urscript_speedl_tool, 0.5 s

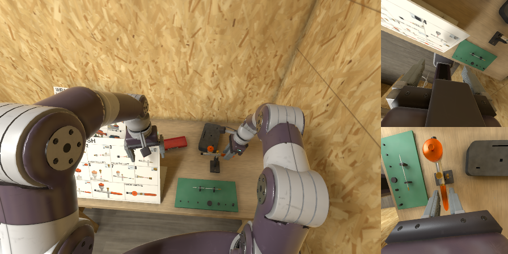R 173 697 489, -32 95 2, 8 0 100, 24. L -151 522 365, 0 100 0, 99 0 17, 94. Base. Camera 813, 0 72 69, 100 0 0

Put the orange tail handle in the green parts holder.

speedl(in_tool([-0.002, 0.001, 0.000, 0.00, 0.00, 0.00]), a=5) # right
rq_move(200) # right
speedl(in_tool([0.000, 0.001, 0.000, 0.00, 0.00, 0.00]), a=5) # left
rq_move(0) # left
set_base([0.000, 0.000, 0.000])
